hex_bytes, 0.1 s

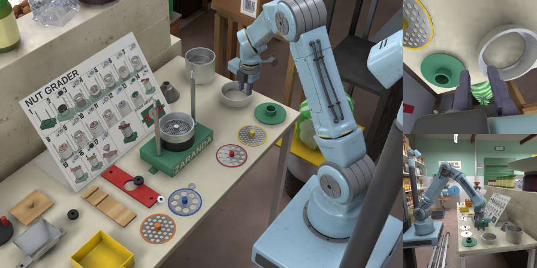R 149 1008 1224, 0 100 0, -68 0 74, 24. Base. Camera 1091, 0 70 71, 100 0 0

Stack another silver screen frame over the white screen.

7AB81D830800800800ABC800800800
